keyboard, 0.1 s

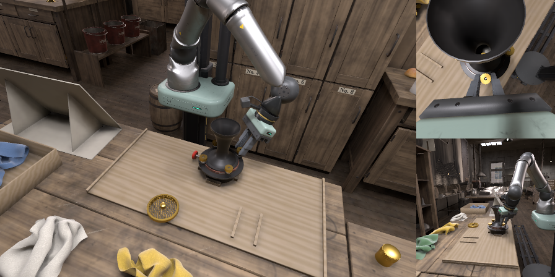R 139 510 597, -43 89 -13, -28 1 96, 24. Camera 610, 4 62 78, 100 -6 0

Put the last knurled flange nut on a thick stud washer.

> f1 x23
